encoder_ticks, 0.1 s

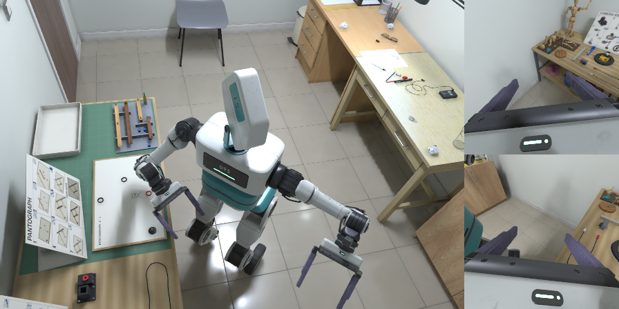R joints 27 30 -15 137 -99 89 -8, 350 -31 226, 14 81 -57, 97 -24 -9, 128. L joints -30 65 83 124 -93 89 13, 384 502 377, 83 0 -56, 3 -100 4, 128. Torso joints 304. Base. Camera 869 358 1510, -56 -26 -78, -51 85 8
2355,2388,1874,3602,917,3059,1957,128,1705,2789,2998,3462,987,3058,2192,128,304,0,0,2048

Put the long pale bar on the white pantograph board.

2356,2388,1873,3601,917,3059,1957,128,1705,2788,2998,3463,987,3057,2191,128,304,0,0,1967
